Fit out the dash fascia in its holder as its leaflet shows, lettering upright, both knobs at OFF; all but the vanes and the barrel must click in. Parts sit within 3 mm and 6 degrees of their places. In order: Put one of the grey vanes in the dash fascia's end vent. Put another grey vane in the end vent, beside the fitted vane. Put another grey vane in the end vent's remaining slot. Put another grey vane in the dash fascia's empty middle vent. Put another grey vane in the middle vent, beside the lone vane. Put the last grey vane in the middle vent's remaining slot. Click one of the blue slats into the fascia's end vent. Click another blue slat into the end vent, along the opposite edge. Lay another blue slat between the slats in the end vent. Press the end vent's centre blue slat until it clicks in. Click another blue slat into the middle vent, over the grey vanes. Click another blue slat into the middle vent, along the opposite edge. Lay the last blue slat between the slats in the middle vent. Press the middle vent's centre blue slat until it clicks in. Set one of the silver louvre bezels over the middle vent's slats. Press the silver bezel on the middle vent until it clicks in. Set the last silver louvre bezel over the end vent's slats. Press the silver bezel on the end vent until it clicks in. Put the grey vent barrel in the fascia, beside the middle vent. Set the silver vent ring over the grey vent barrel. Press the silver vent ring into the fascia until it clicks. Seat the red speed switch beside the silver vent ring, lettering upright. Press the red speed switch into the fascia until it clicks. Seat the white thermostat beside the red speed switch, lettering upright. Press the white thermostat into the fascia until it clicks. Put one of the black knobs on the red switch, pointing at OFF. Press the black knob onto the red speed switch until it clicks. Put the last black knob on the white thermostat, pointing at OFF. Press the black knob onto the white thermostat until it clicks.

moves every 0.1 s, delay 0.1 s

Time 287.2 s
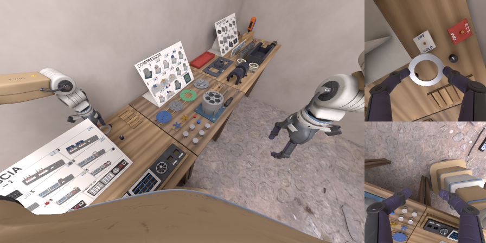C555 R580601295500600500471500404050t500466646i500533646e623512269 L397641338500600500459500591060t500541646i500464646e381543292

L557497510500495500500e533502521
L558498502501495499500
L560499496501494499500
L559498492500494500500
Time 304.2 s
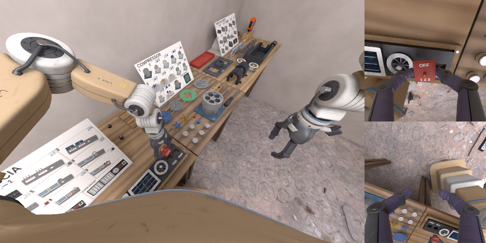C555 R580601295500600500471500404050t500466646i500533646e623512269 L481639304512599492554501584034t500525646i500474646e429537311

L504515495
L499510498500501499500
hold
hold
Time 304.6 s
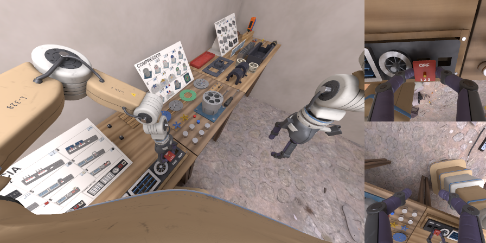C555 R580601295500600500471500404050t500466646i500533646e623512269 L484646301512599490564500577034t500525646i500474646e433542311

hold
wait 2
L498499500
L497499500
hold
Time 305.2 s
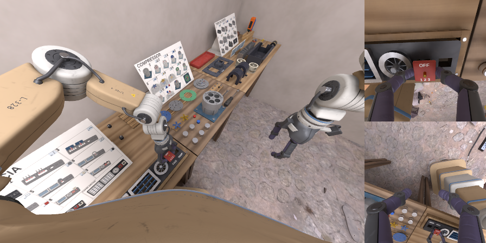C555 R580601295500600500471500404050t500466646i500533646e623512269 L484646301512599490563500577034t500525646i500474646e432542311

hold
hold
L500501499500500501500
L500502498
L500502497
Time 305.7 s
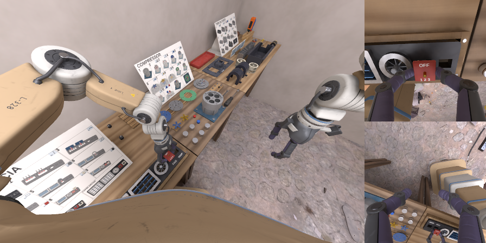C555 R580601295500600500471500404050t500466646i500533646e623512269 L484646302512599490563500577034t500525646i500474646e433542311

L499502498
L499502499501500500500
L499501499
L499501499
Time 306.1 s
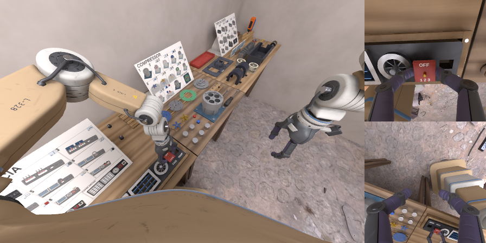C555 R580601295500600500471500404050t500466646i500533646e623512269 L484647301511599490563500577034t500525646i500474646e433543310

hold
hold
hold
Lt500492498i500513497
Lt500501500i500501500
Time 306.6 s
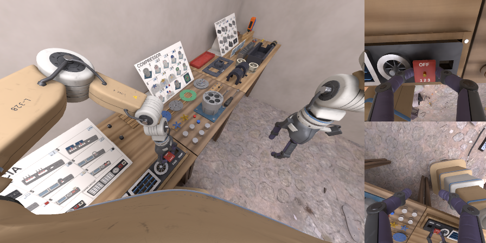C555 R580601295500600500471500404050t500466646i500533646e623512269 L484648301511599491563500577034t500525646i500474646e433543310

Lt500502500i500498500
Lt500504500i500496500
Lt500506500i500495500
Li500494500
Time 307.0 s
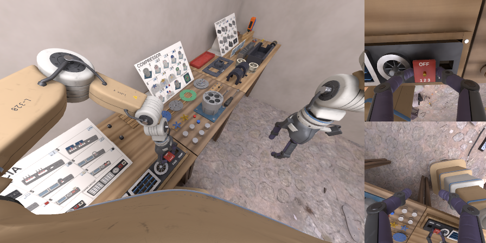C555 R580601295500600500471500404050t500466646i500533646e623512269 L484648301511599491563500577039t500527646i500472646e434543310

Li500493501
Li500493501
L498498498i500493501
L498495498i500492501
